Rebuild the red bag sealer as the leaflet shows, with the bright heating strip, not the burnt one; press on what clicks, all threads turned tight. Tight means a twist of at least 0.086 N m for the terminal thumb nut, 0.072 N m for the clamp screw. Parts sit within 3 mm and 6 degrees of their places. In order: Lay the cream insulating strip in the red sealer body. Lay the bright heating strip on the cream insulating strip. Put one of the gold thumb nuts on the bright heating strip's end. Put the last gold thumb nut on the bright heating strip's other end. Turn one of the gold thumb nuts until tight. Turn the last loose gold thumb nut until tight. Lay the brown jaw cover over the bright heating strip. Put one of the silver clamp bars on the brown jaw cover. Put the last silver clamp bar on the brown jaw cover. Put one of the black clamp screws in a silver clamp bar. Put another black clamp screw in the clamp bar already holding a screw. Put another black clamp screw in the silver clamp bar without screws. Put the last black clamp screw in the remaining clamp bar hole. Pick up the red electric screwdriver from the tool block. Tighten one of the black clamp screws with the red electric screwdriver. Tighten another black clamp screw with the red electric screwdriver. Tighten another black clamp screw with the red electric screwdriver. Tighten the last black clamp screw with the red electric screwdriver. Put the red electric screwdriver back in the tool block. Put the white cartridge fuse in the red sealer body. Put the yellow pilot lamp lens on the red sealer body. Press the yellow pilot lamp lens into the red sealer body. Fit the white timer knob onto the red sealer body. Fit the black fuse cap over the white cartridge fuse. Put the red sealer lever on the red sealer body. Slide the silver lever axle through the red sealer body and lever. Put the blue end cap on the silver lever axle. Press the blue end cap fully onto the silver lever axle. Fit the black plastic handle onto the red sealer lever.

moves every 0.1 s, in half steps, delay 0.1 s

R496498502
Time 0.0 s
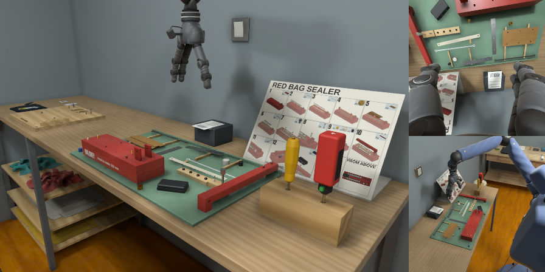C517 R488525508500600500445500584152t500408677i515590678m485590678e467416400

hold
hold
R497496499
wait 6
R496496502
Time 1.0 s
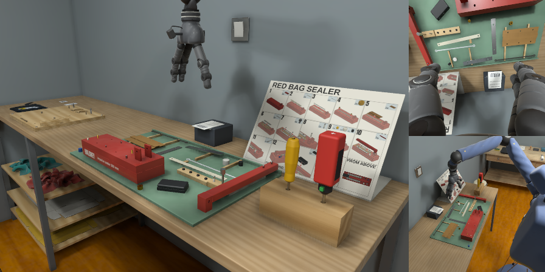C517 R488525507500600500445500584152t500408677i515590678m485590678e467416400

R496490502e502496505
R498482501e503488503
R497474499e503482503
R496468500e503476503
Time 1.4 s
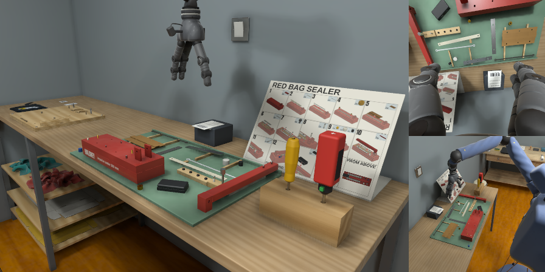C517 R488522507500600500445500584152t500408677i515590678m485590678e467413400

R496460502e502468504
R496452502e502464504
R496448500e500462504
R497450499e502462504
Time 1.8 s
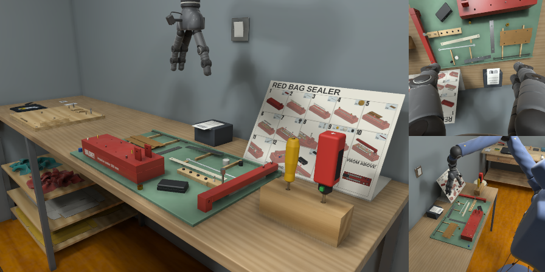C517 R488512508500600500445500584152t500408677i515590678m485590678e467404400

R498454501e502462504
R498456501e502464505
R496460502e504466505
R496458500e503464503
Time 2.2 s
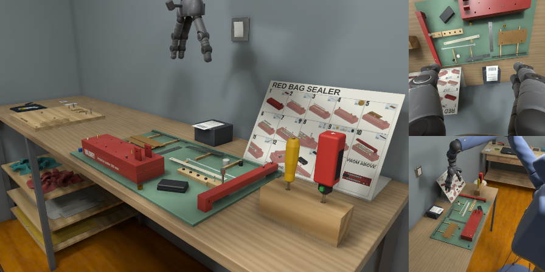C517 R488503508500600500445500584152t500408677i515590678m485590678e467395400

R496458500e503464503
R496454500e502464504
R496458502e502466505
R496460502e504466505
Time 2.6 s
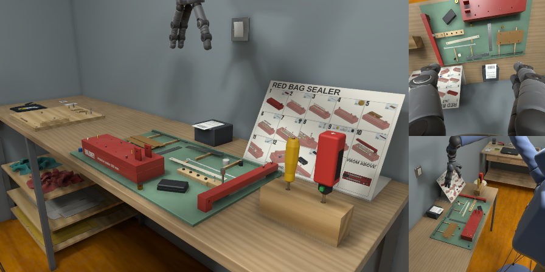C517 R488494507500600500445500584152t500408677i515590678m485590678e466386399

R498456501e504464505
R498456501e503462503
R496456500e502462504
R496456500e502464504
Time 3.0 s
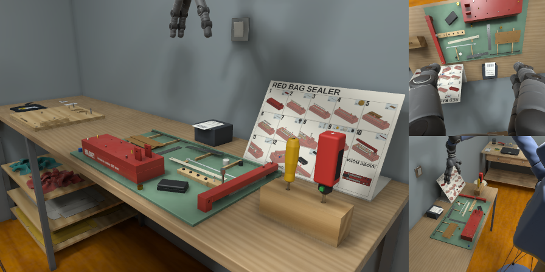C517 R488485507500600500445500584152t500408677i515590678m485590678e467377399

R496456502e503466503
R496458502e504466505
R496456500e502462505
R496458500e504464505
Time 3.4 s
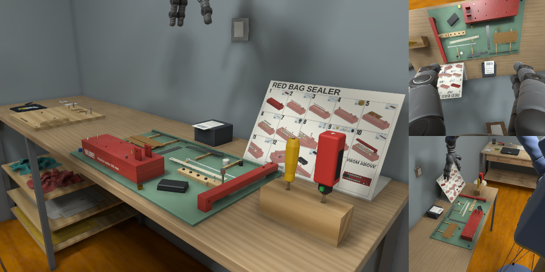C517 R488476507500600500445500584152t500408677i515590678m485590678e467368400

R496456502e504464505
R496454502e502462504
R496456500e502464504
R496458500e503466503
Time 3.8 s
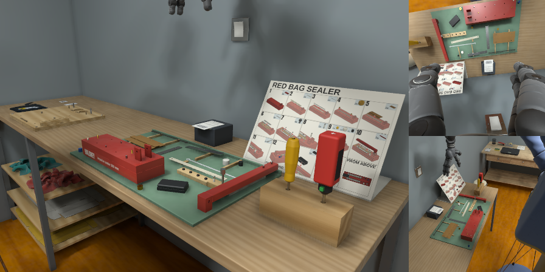C517 R488467508500600500445500584152t500408677i515590678m485590678e466359399

R498456501e504466505
R498456501e502464505
R496460500e502464505
R494460501e504466505
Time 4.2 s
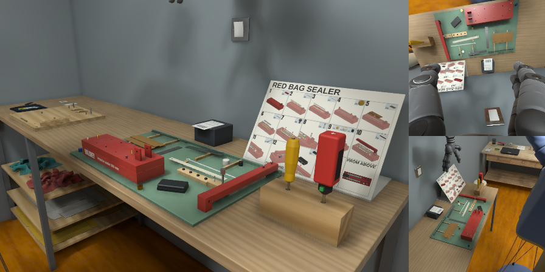C517 R488459507500600500445500584152t500408677i515590678m485590678e467351399

R496456502e504464505
R496454502e502462505
R496454500e502462504
R496458500e503466503
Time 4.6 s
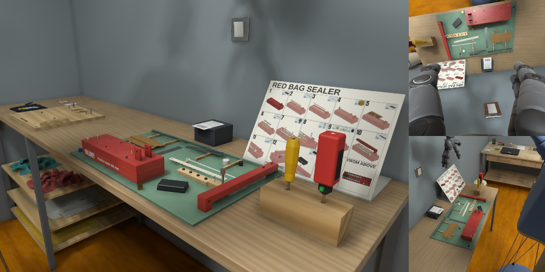C517 R488450507500600500445500584152t500408677i515590678m485590678e467341399

R496462502e504468505
R496468502e507470506
R496478500e507480506
R496486500e504492505
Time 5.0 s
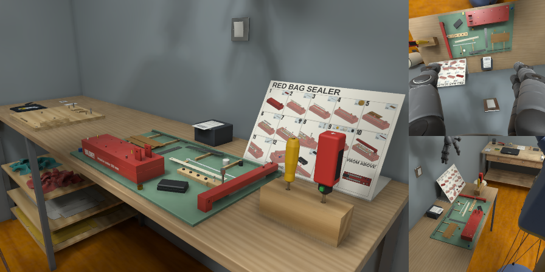C517 R488443507500600500445500584152t500408677i515590678m485590678e467334400

hold
hold
R496496502
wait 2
R483478512498496501500t500505500i500495500m500495500
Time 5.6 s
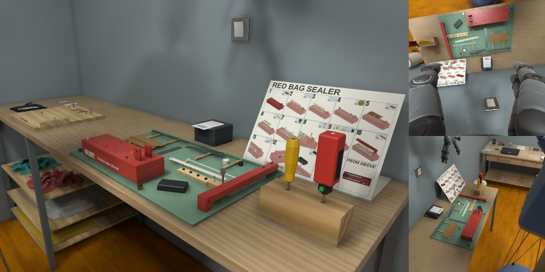C517 R488443508500600500445500584152t500408677i515590678m485590678e467334400

R473458523495492504500t500512500i500488500m500488500
R463442534494488505500
R455434540493486508500t500510499i500490499m500490499
R451430542493486508500t500508499i500490499m500490499e443468568
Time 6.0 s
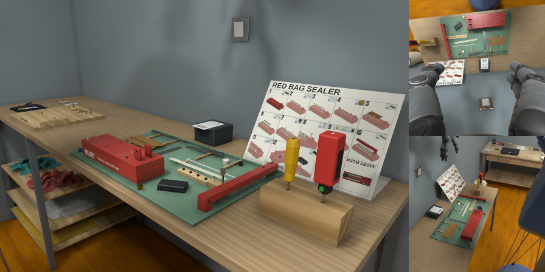C517 R483434513497600497439501579136t500420677i515578679m485578679e460328409

R454430543493486510500t500507500i500489500m500489500e424456574
R457434537493486510500t500506500i500488500m500488500e417454573
R463444530494488507500t500506500i500487500m500487500e430470564
R479470516t500507500i500488500m500488500e463490541
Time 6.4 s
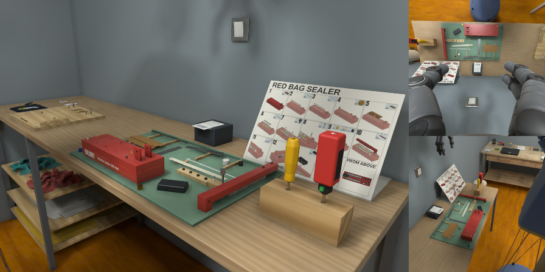C517 R473420521491599491431500573114t500428677i515565678m485565678e443319421

R494490505t500508500i500488500m500488500
Rt500508500i500488500m500488500
Rt500509500i500489499m500489499
Rt500509500i500495500m500495500
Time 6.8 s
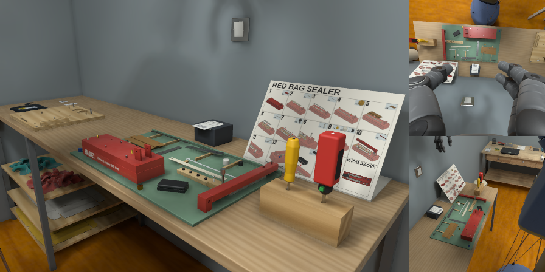C517 R472417522490599491430500572091t500437677i515551678m485551678e442319422

Rt500510500i500497499m500497499
R490496502t500510500
R488494503t500499500i500498499m500498499
Rt500507500i500492499m500492499
